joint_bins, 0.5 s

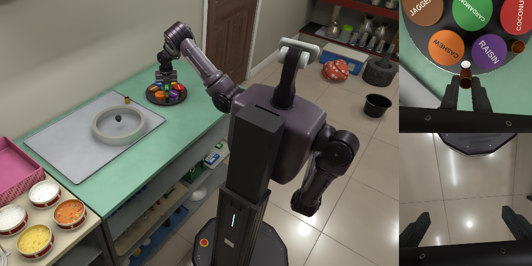R joints -10 -5 -16 118 -22 -111 35, 364 -88 732, 0 0 -100, 0 100 0, 110. L joints 9 132 -62 94 -38 39 -50, 207 680 887, 0 0 -100, 70 -71 0, 18. Torso joints 633. Base. Camera -813 -277 1851, 60 43 -67, 61 -80 3

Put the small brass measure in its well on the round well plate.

128 128 128 128 128 128 128 255 129 121 125 127 132 121 129 25 128 128 128 128
